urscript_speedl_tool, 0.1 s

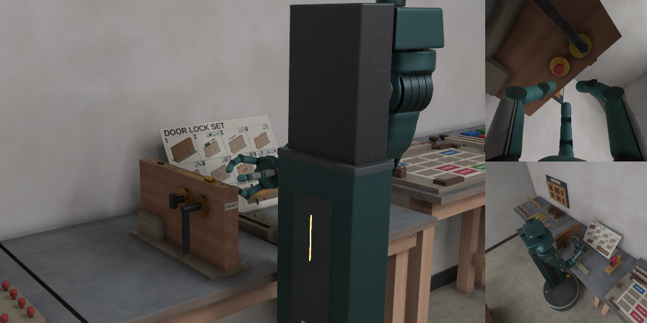R -18 412 1540, -80 0 -61, 16 -97 -20, 39, tips 0 -28 152, 24 14 152, -24 14 152. Base. Camera 592, 0 23 97, 100 0 0

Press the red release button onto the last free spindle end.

halt
